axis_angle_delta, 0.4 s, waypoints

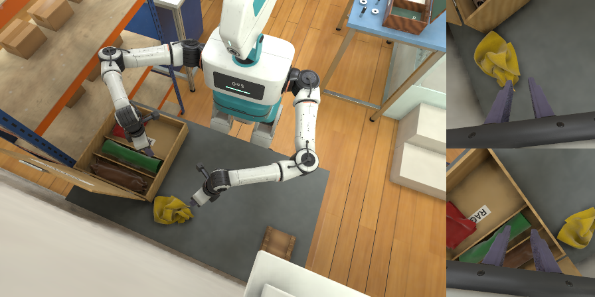R 453 -278 992, 0 0 -100, 73 68 0, 40. L 566 -29 899, 19 -37 -91, -89 32 -32, 32. Base. Camera 752 183 1983, -37 -16 -91, -35 94 -2

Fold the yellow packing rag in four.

right position: 0.0 0.0 0.0
left position: 0.5 -0.3 -1.1; rotation: -0.69 0.25 0.68 15.8; gripper: 2.8
base: 0.0 0.0 0.0
